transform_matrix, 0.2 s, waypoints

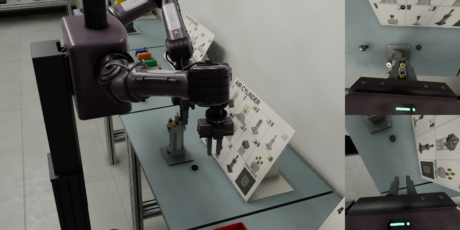R 370 -239 172, 0 0 -100, 98 -18 0, 19. L 343 -23 175, 0 0 -100, -6 -100 0, 18. Base. Camera -108 -1211 966, 28 81 -52, 95 -32 0
right matrix: 0.175 0.985 -0.004 0.370 0.985 -0.175 0.000 -0.239 -0.001 -0.004 -1.000 0.172; gripper: 0.019
left matrix: 0.998 -0.055 0.000 0.343 -0.055 -0.998 0.003 -0.023 0.000 -0.003 -1.000 0.175; gripper: 0.018
base: 0.000 0.000 0.000

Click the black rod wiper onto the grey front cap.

right matrix: 0.175 0.985 -0.005 0.371 0.985 -0.175 0.000 -0.239 -0.001 -0.005 -1.000 0.172
left matrix: 0.999 -0.053 -0.001 0.343 -0.053 -0.999 0.003 -0.024 -0.001 -0.003 -1.000 0.167
